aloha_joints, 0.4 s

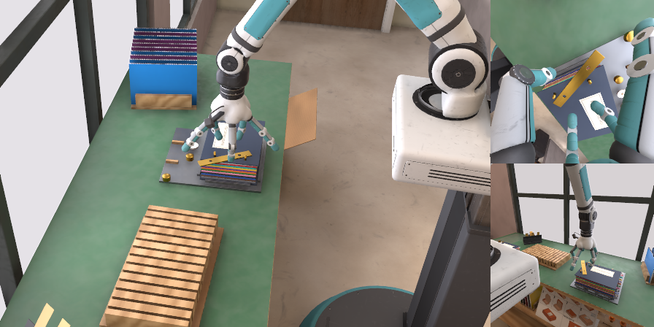R joints 3 39 111 0 31 71, 548 -26 121, -1 0 -100, 27 -96 0, 76, tips 0 -54 147, 113 -36 129, 24 34 143, -26 35 145, -113 -37 129. Torso joints 784. Base. Camera 323 1270 1076, 11 -78 -61, -98 -18 6
[0.056, 0.673, 1.939, 0.003, 0.534, 1.242, 0.48, 0.000, -0.054, 0.147, 0.113, -0.036, 0.129, 0.024, 0.034, 0.143, -0.026, 0.035, 0.145, -0.113, -0.037, 0.129, 0.784, 0.000, 0.000, 0.000]

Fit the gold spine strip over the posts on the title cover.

[0.055, 0.675, 1.936, -0.002, 0.538, 1.155, 0.28, 0.000, -0.037, 0.138, 0.113, -0.036, 0.129, 0.016, 0.022, 0.133, -0.015, 0.021, 0.133, -0.112, -0.037, 0.129, 0.784, 0.000, 0.000, 0.000]
